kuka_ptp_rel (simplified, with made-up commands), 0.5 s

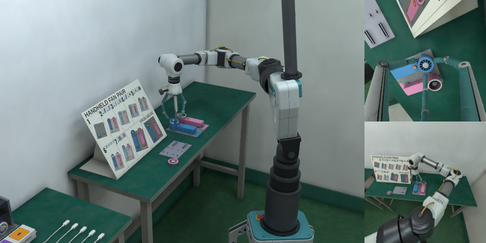R joints 84 65 -71 102 -95 97 -62, 519 -313 62, 0 0 -100, 13 -99 0, 55, tips 0 -34 199, 30 17 200, -29 17 200. Torso joints 242. Base. Camera 551 1823 1097, -3 -90 -44, -100 3 0

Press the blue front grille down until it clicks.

PTP_REL {A1 0.28, A2 -0.03, A3 0.20, A4 -0.01, A5 0.20, A6 0.43, A7 0.03}
GRIP(52.2)
SET_thumb({thumb_x 0.0, thumb_y 2.7, thumb_z 0.0})
SET_index({index_x -1.8, index_y -0.9, index_z 0.0})
SET_middle({middle_x 2.8, middle_y -1.5, middle_z 0.0})
